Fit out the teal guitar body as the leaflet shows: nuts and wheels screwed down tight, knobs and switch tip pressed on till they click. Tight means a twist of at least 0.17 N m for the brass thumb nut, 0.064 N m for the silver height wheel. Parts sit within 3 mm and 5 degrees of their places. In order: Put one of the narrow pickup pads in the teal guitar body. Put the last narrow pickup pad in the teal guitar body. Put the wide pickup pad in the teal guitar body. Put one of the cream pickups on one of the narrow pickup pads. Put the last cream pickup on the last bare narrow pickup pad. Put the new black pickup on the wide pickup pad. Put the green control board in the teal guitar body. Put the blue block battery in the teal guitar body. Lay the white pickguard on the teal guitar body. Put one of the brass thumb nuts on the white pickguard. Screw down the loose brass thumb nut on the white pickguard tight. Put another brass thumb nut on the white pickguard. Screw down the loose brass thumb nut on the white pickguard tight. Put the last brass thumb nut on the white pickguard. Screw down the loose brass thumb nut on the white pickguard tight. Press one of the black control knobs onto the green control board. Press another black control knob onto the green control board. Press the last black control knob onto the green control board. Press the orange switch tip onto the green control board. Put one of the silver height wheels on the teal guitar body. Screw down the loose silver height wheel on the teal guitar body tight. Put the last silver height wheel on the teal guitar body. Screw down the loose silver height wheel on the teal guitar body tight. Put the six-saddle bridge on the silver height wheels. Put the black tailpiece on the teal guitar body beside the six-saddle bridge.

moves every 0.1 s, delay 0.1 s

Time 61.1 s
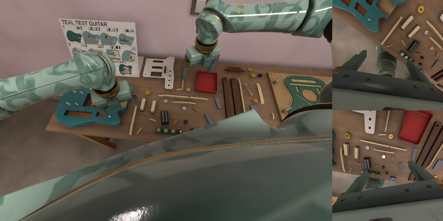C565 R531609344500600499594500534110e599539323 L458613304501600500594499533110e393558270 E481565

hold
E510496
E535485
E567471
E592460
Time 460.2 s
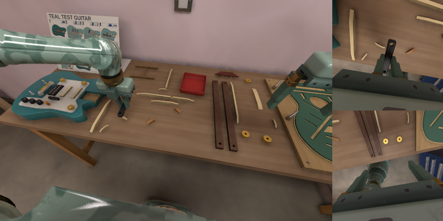C553 R579562300500600499599500484110e630522251 L458600333501600500599499483018e394526302 E510552

L499500500 B510571500
B510570500
B510570500
B510569500
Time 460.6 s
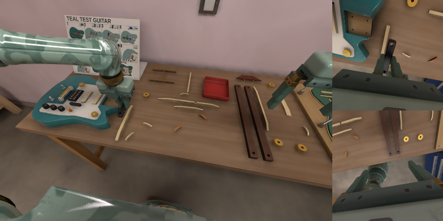C553 R579562300500600499599500484110e631522251 L458600333501600500599499483018e394526302 E510552

B510568500
B509567500
B509564500
B509561500
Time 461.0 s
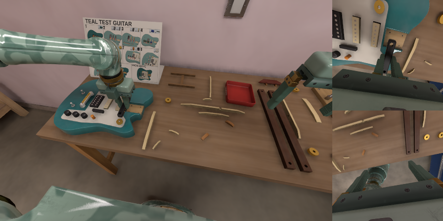C553 R579562300500600499599500484110e631522251 L458600333501600500599499483018e395526301 E510552

B508559500
B508557500
B508553500
B507550500
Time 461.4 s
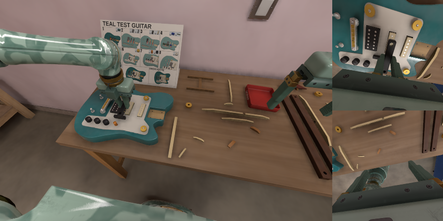C553 R579562300500600499599500484110e628522252 L458600333501600500599499483018e392526303 E510552

B506546500
B506542500
B506538500
B505533500
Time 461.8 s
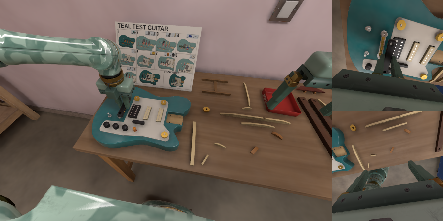C553 R579562300500600499599500484110e629522252 L458600333501600500599499483018e392526302 E510552

B504529500
B503524500
B502520500
B502515500
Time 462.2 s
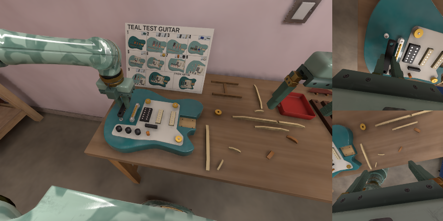C553 R579562300500600499599500484110e631522252 L458600333501600500599499483018e395526302 E510552

B502509500
B501504500
hold
hold
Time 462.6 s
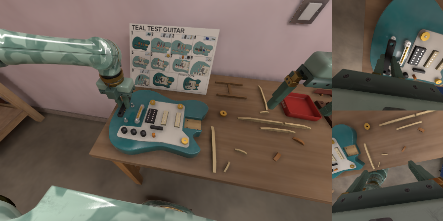C553 R579562300500600499599500484110e631522251 L458600333501600500599499483018e395526302 E510552

hold
hold
hold
hold
L502504500
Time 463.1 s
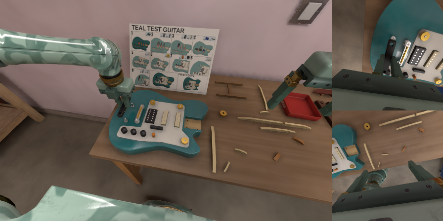C553 R579562300500600499599500484110e630522251 L458600333501600500599499483018e394526302 E510552

L504508501
L505509501
L504507501
L502504501
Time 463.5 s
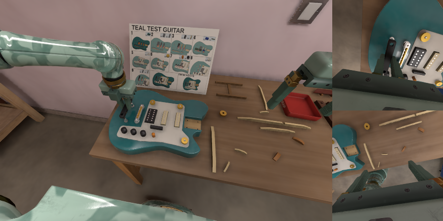C553 R579562300500600499599500484110e630522252 L459602333500600500599499483018e396528303 E510552

hold
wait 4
L499499499
hold
hold
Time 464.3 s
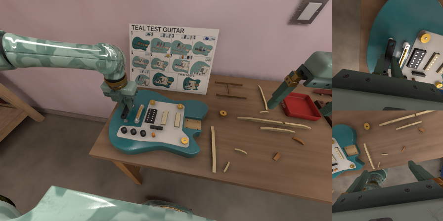C553 R579562300500600499599500484110e630522252 L460604333501600500599499483018e396528303 E510552

hold
L500501500500500501500
L500502500
L500503500
L500504500
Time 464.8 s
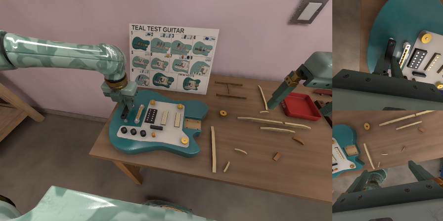C553 R579562300500600499599500484110e630522252 L460604333500600500599500483018e397528304 E510552

L500504500500501500500
L500504500
L500504500500500500500
L500505499
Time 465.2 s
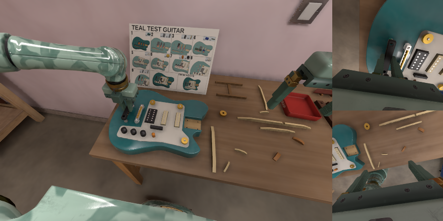C553 R579562300500600499599500484110e630522252 L460606334500600499598500482018e397530304 E510552

L499505499
L500505499
L500504500
L500504500
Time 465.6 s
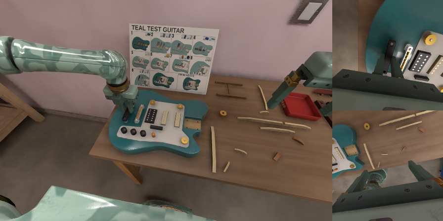C553 R579562300500600499599500484110e630522252 L460609334500600499598500483018e397531304 E510552

L499504499
L499505499
hold
L500501500
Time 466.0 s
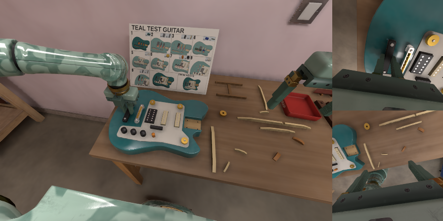C553 R579562300500600499599500484110e630522252 L460611334500600499598500483018e397532305 E510552

hold
hold
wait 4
L500500499500500500522
hold
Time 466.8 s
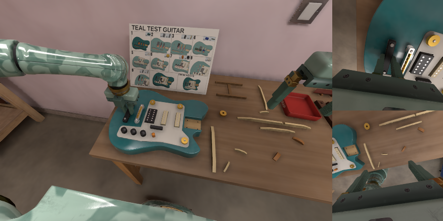C553 R579562300500600499599500484110e630522252 L460611334500600499598500483019e398532305 E510552

hold
L500499500
L500495500
L500486500
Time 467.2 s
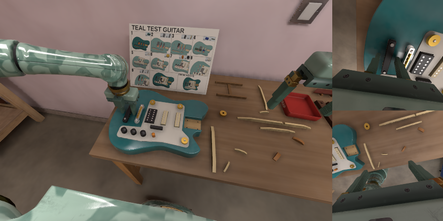C553 R579562300500600499599500484110e630522252 L460611334500600499598500483040e398532305 E510552

L499475497
L498463493
L498457486
L497459475
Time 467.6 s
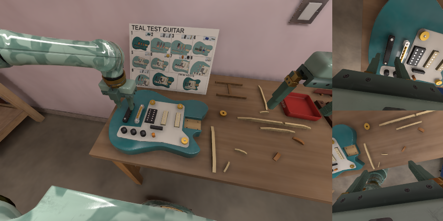C553 R579562300500600499599500484110e630522251 L459599332500600500598500483040e396527303 E510552

L495464466
L493471462
L494478463
L495485471
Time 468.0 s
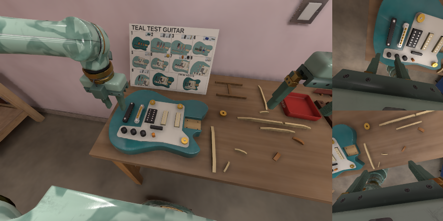C553 R579562300500600499599500484110e630522252 L457585318500600500598500483040e390519296 E510552

L497490482
L499495492
hold
L500500499
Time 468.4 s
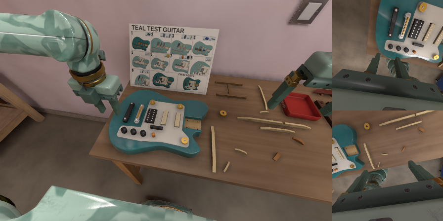C553 R579562300500600499599500484110e630522252 L456581312500600500598500483040e387516293 E510552

hold
hold
hold
hold
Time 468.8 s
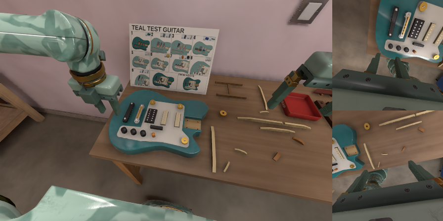C553 R579562300500600499599500484110e630522252 L456581311500600499598500483040e387516293 E510552

hold
hold
hold
hold
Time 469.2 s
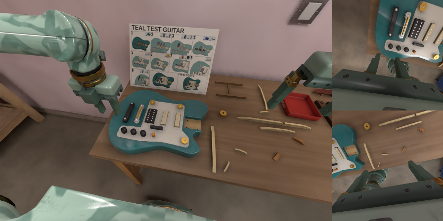C553 R579562300500600499599500484110e630522252 L456581311500600499598500483040e387516293 E510552

done
